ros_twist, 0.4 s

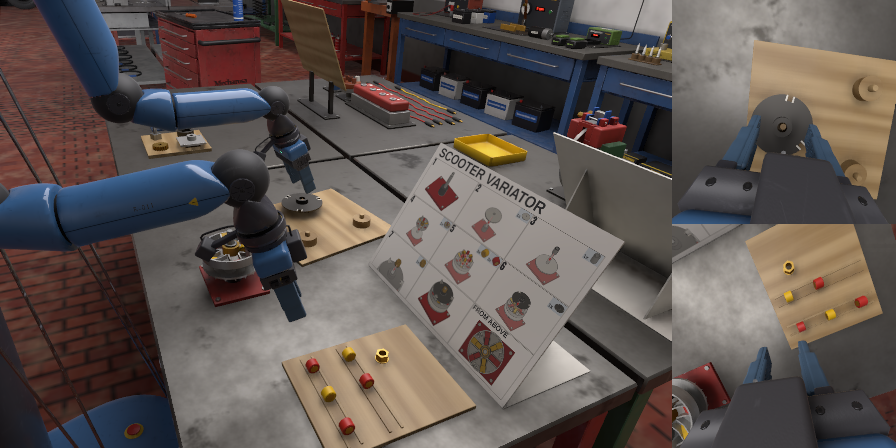R 452 -216 124, 30 1 -95, -3 -100 -1, 38. L 563 307 85, 33 11 -94, 32 -95 1, 60. Base. Camera 355 -810 599, 23 84 -49, 97 -24 4

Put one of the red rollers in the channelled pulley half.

right_twist: {linear: {x: 0.054, y: -0.261, z: -0.037}, angular: {x: 0.00, y: -0.06, z: 0.32}}
right_gripper: {position: 0.044}
left_twist: {linear: {x: 0.000, y: 0.000, z: 0.000}, angular: {x: 0.00, y: 0.00, z: 0.00}}
left_gripper: {position: 0.060}
cmd_vel: {linear: {x: 0.000, y: 0.000}, angular: {z: 0.000}}
